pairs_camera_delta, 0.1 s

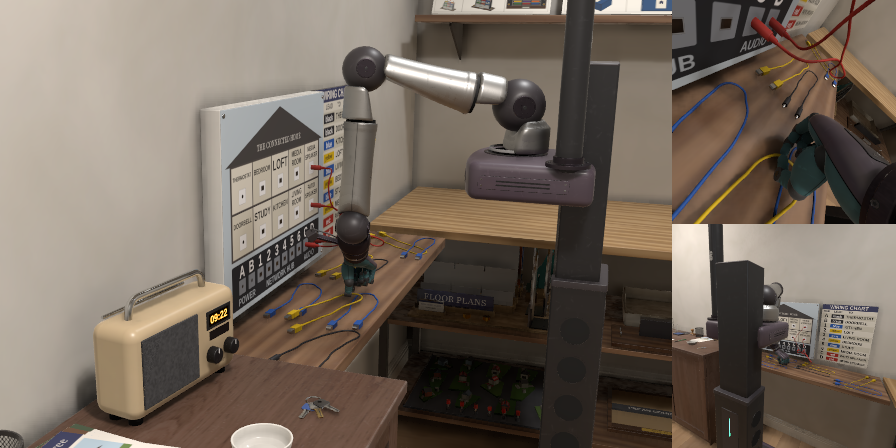R 36 179 1898, -6 97 25, 23 -23 95, 0, tips 18 36 106, 19 49 108, 6 45 63, -10 43 56, -22 42 51. Base. Camera 624, 1 -97 -24

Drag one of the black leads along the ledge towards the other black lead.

position x=+0 y=+0 z=+0 rotation rx=+0.0 ry=+0.0 rz=+0.1 thumb thumb_x=+1 thumb_y=+8 thumb_z=-4 index index_x=+1 index_y=-5 index_z=-4 middle middle_x=+0 middle_y=+0 middle_z=+1 ring ring_x=+0 ring_y=+0 ring_z=+1 little little_x=+0 little_y=+0 little_z=+0 | base forward=+0 left=+0 turn_left=+0.0
